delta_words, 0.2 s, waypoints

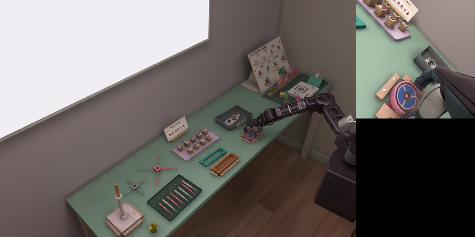R 367 1149 1306, 3 100 2, -71 1 70, 48, tips 12 8 105, 20 70 105, 5 69 105, -8 34 48, -18 34 44. Base. Camera 1173, -3 62 79, 100 5 0

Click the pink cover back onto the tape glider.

R left 1 tipaway 0 close 15t501500500i500500501m500499500r500500500l500500500 B499500500
